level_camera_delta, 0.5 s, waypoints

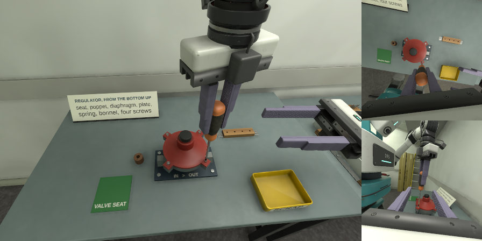R 201 249 224, -100 0 0, 0 0 100, 71. L 66 239 223, 0 100 0, 92 0 40, 29. Base. Head 0 46. Camera 488, 0 72 70, 100 0 0

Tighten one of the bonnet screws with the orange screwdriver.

R500500500500500500500 L500502503500634500471 B500500500 E499500
